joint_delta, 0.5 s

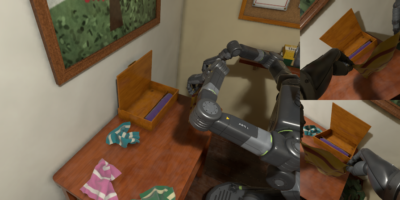R joints 84 73 -59 116 79 -71 44, 475 -288 262, 6 23 -97, 100 6 7, 0, tips 15 42 125, 20 53 126, 4 47 126, -12 47 122, -28 49 109. L joints 111 11 -86 98 68 -84 80, 480 -77 278, 4 -6 -100, -99 16 -5, 0, tips 13 -47 123, 24 -50 126, 4 -49 125, -12 -47 122, -28 -49 109. Torso joints 263. Camera 237 894 982, 37 -69 -62, -88 -47 0

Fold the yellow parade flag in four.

R489584519492557506370500t502523490i499485494m500493497r500500500l500500500 L487429504483473503547500t504482491i496514495m501506497r500500500l500500500
